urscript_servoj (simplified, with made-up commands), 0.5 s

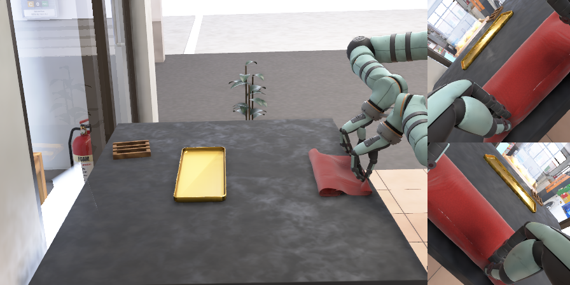R joints 84 47 -83 129 73 -108 139, 442 -70 31, 0 0 -100, 100 -1 0, 0, tips 13 28 105, 16 39 104, 6 38 105. L joints 64 47 -63 131 71 -119 127, 442 91 30, 0 -1 -100, -100 1 0, 0, tips 11 -32 105, 19 -42 105, 4 -42 106. Torso joints 181. Base. Camera 749 1416 606, 5 -94 -34, -100 -4 -3
right: servoj([1.4726, 0.8280, -1.4516, 2.2470, 1.2722, -1.8916, 2.4230])
right: rq_move(255)
right: set_thumb([0.013, 0.028, 0.105])
right: set_index([0.016, 0.039, 0.104])
right: set_middle([0.006, 0.038, 0.105])
left: servoj([1.1159, 0.8177, -1.0946, 2.2809, 1.2417, -2.0851, 2.2179])
left: rq_move(255)
left: set_thumb([0.011, -0.032, 0.105])
left: set_index([0.019, -0.042, 0.105])
left: set_middle([0.004, -0.042, 0.106])
set_torso([0.181])
set_base([0.000, 0.000, 0.0000])

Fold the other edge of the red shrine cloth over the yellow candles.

right: servoj([1.4527, 0.8238, -1.4584, 2.2312, 1.2401, -1.8744, 2.4074])
right: rq_move(254)
right: set_thumb([0.015, 0.047, 0.099])
right: set_index([0.016, 0.029, 0.101])
right: set_middle([0.004, 0.032, 0.102])
left: servoj([1.0971, 0.8116, -1.1025, 2.2639, 1.2010, -2.0582, 2.1944])
left: set_thumb([0.014, -0.050, 0.098])
left: set_index([0.016, -0.029, 0.100])
left: set_middle([0.004, -0.036, 0.103])
set_base([0.000, 0.000, 0.0001])
